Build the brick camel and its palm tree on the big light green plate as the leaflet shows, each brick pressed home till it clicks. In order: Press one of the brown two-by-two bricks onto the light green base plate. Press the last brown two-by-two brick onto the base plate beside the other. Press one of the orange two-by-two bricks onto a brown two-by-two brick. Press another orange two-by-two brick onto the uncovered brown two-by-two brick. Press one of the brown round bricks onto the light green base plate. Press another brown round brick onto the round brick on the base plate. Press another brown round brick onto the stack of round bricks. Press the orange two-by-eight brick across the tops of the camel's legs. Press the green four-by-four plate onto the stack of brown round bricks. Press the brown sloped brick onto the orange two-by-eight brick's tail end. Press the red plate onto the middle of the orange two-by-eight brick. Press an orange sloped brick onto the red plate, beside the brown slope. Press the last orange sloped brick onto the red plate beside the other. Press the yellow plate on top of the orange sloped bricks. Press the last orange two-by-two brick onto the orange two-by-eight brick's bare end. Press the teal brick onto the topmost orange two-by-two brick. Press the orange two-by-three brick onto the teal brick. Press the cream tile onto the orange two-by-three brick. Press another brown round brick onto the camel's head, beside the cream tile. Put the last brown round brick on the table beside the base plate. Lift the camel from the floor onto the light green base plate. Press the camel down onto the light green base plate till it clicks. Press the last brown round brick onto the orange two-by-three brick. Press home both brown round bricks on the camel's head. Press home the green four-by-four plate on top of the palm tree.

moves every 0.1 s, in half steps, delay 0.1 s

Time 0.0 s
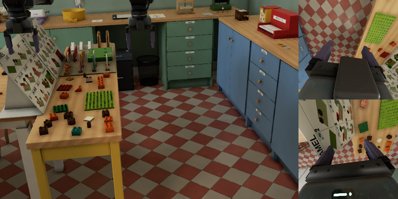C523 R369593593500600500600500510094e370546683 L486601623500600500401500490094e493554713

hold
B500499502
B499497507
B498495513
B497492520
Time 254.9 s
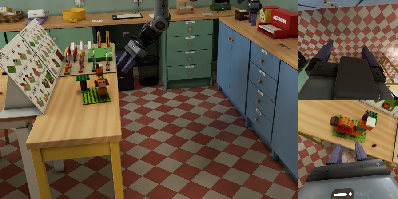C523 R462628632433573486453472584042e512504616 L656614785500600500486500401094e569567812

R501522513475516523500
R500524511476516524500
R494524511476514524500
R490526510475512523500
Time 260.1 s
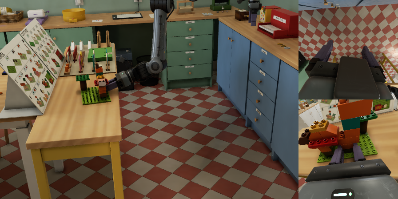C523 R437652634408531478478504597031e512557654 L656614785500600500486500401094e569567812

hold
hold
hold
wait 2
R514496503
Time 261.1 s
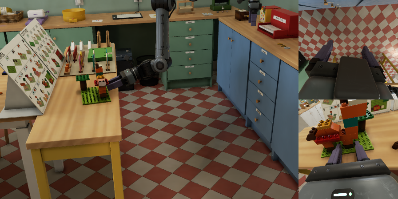C523 R444649636408531478478504597042e513555650 L656614785500600500486500401094e569567812

R561466510507500496500
R557456500514498489500
R551452497521496482500
R534452491527492479500
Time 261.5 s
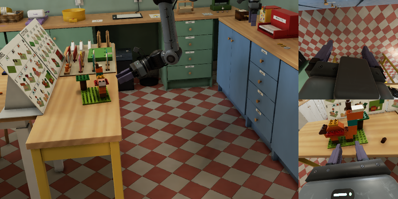C523 R458641637411540479476497597042e514545638 L656614785500600500486500401094e569567812

R521462490528490477500
R510468490528490477500
R504472490528488477500
R500476489527484479500
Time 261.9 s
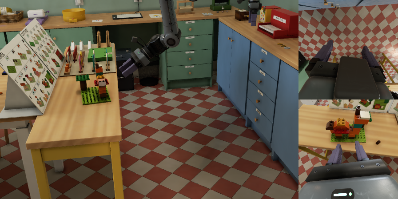C523 R462632635422561483465481592042e511520621 L656614785500600500486500401094e569567812

R497478489527484479500
R496480487525482477500
R494482486524480479500
R490484487523480480500
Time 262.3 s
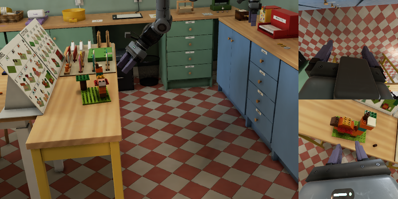C523 R461627632436575486448471580042e512503616 L656614785500600500486500401094e569567812

R490486487523478480500
R487488487523478480500
R486488486521476479500
R484490487520474480500
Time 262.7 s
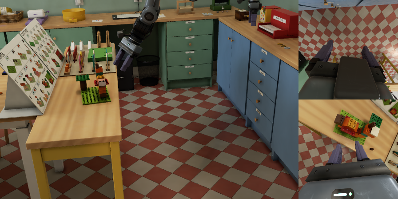C523 R459625629448585489433468567042e514495614 L656614785500600500486500401094e569567812

R483492486518474482500
R483494486517474480500
R480494486517472480500
R480494486514470480500
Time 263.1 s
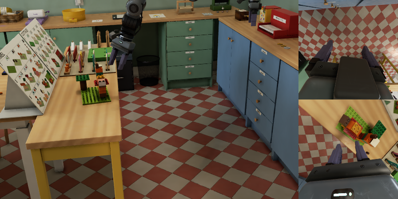C523 R455622626465593493415471543042e514492614 L656614785500600500486500401094e569567812

R479496487514470480500
R479498487513470482500
R477500486511470483500
R476502487510470482500
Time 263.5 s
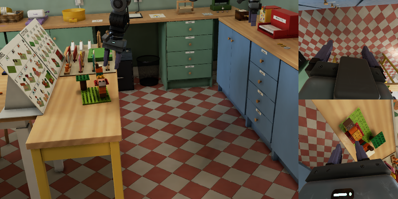C523 R450622623478597495405480522042e511493615 L656614785500600500486500401094e569567812

R473502487508468483500
R473506487507468484500
R473510487506468483500
R473514487504470484500
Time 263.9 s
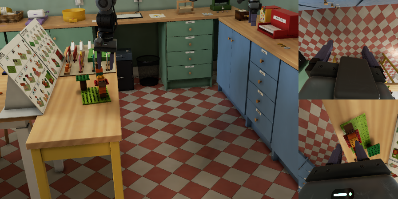C523 R445623620492600498400492497042e504499617 L656614785500600500486500401094e569567812

R473518487504474487500
R486522492501482493500
R493520496500492497500
R499514499
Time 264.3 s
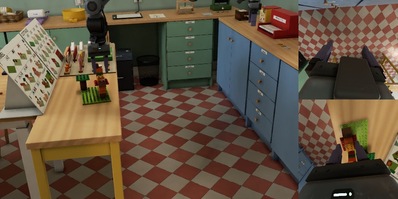C523 R440627618500600500402500480042e495506622 L656614785500600500486500401094e569567812

R500504500500500500500
hold
hold
R500508500
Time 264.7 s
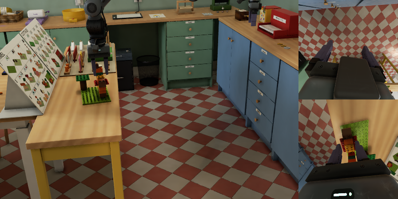C523 R440628618500600500402500479042e494508623 L656614785500600500486500401094e569567812

R499516501
R499528501
R500534500
R500530500
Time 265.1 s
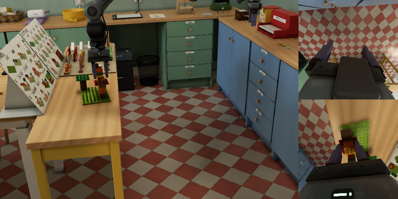C523 R440633618500600500402500479042e493510624 L656614785500600500486500401094e569567812

R500520500
R499512499
R500508500
R501506499
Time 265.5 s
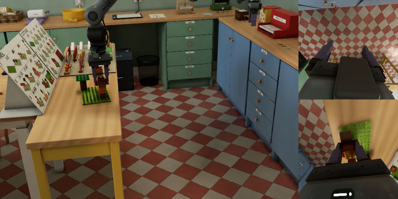C523 R440637618500600500402500479042e491513626 L656614785500600500486500401094e569567812

hold
R501502499
hold
hold
R500502500
